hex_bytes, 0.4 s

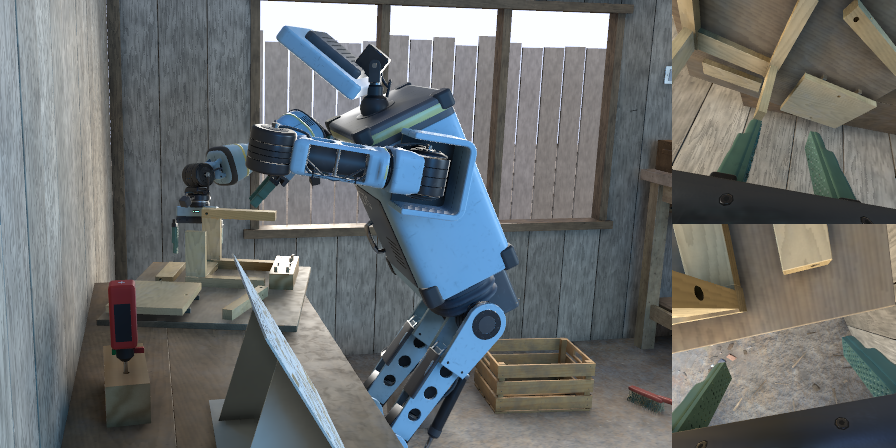R -376 558 2239, 1 98 -21, -100 1 3, 110. L -188 364 1978, -65 76 -8, 14 2 -99, 44. Base. Camera 1405, 0 21 98, 100 -2 0

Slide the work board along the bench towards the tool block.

8878159557E67FB7FC00780080080080080080098B800800800
